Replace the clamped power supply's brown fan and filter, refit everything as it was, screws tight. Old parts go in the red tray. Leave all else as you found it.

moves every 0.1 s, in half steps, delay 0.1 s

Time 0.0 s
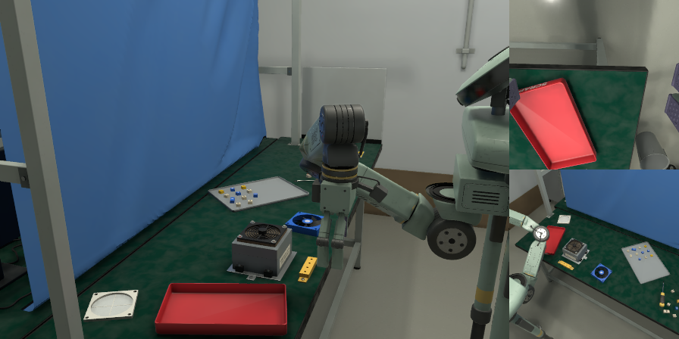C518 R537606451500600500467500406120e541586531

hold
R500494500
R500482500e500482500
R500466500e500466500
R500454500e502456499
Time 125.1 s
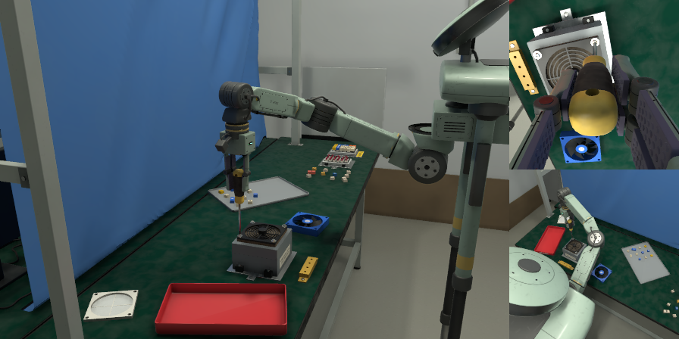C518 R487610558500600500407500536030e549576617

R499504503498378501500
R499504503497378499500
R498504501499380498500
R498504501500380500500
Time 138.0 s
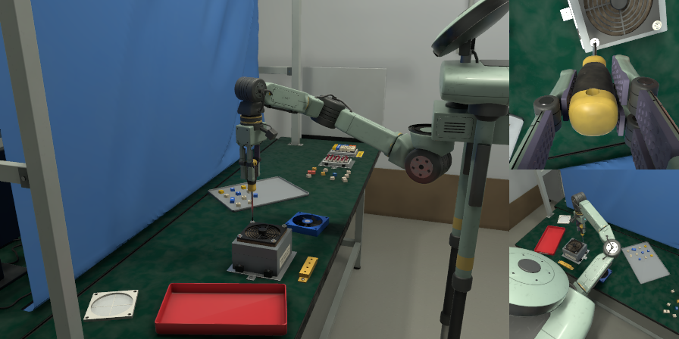C518 R496610582500600500460500408030e559578640

R499504503499382498500
R498504501500388500500
R498504501502430499500
R500504500502474499500
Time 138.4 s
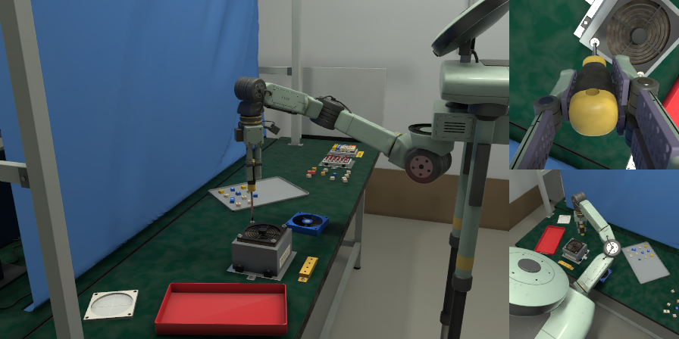C518 R496610582500600500540500408030e558580640

R500504500
hold
R500502500
R500496500
R500492500499508498500
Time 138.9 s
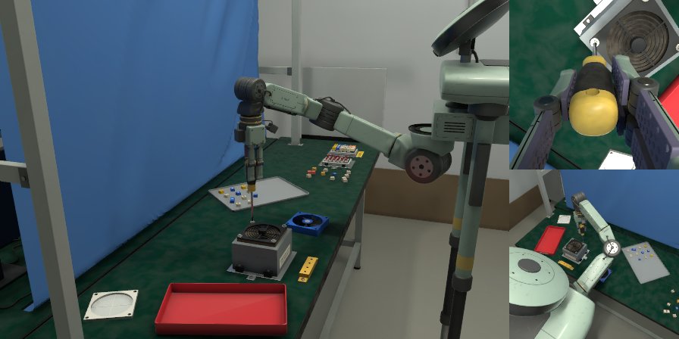C518 R496610582500600500545500411030e558580640

R500490500500550500500
R500494500500594500500
R502498499500616500500
R502500499500618500500
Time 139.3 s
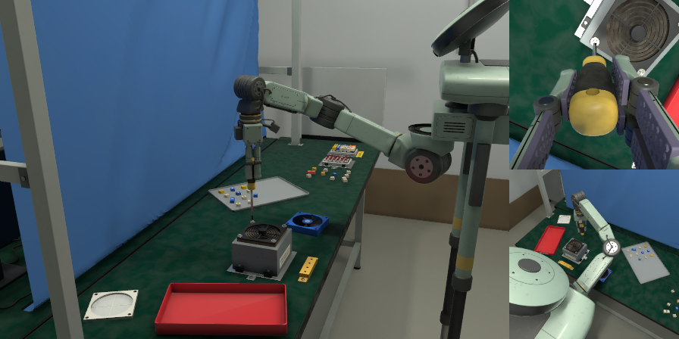C518 R496609582500600500500500400030e560576639

R502500499500620500500
R502500499500618500500
R501498497498620501500
R500500500500618500500
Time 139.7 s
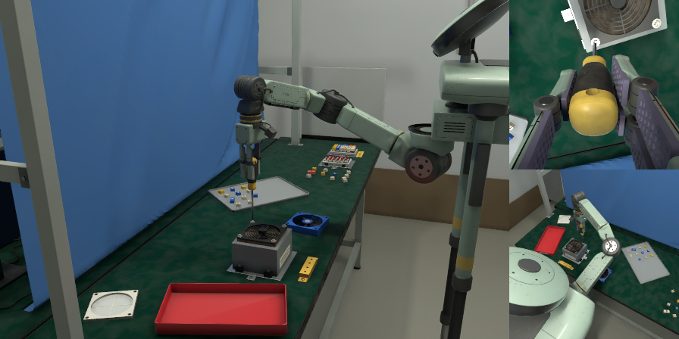C518 R496609582500600500423500436030e562571639

R499500498500622500500
R499500498500622500500e505488496
R499498498500620500500
R499498498500616500500e500500500
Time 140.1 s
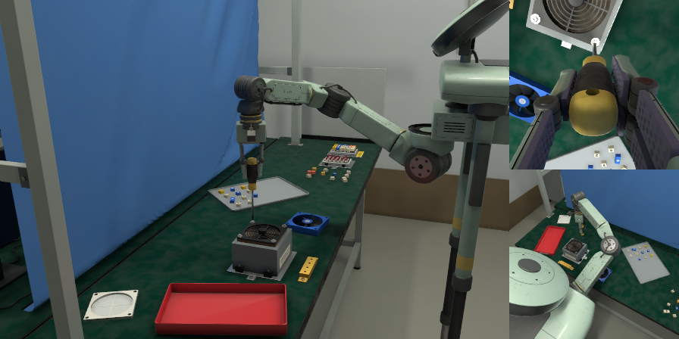C518 R496609582500600500402500521030e564567638

R497498499500618500500e500500500
R498502501500620500500e496508501
R498500501500622500500e500502500
R500498500500618500500e498502501
